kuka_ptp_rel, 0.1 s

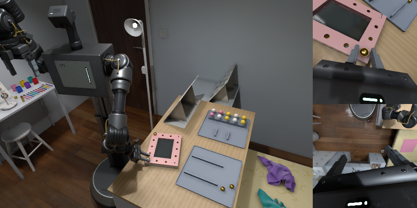R joints 163 4 -121 98 -52 69 -172, 384 -51 742, 0 0 -100, 0 100 0, 110. L joints 55 8 -147 91 -81 -16 123, 206 389 49, -22 75 -62, 96 28 0, 34. Torso joints 915. Base. Camera 1014 683 1100, -78 -20 -59, -21 98 -6

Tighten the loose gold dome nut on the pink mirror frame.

L: PTP_REL {A1 -0.07, A2 0.03, A3 -0.03, A4 -0.10, A5 0.06, A6 -0.05, A7 -0.07}
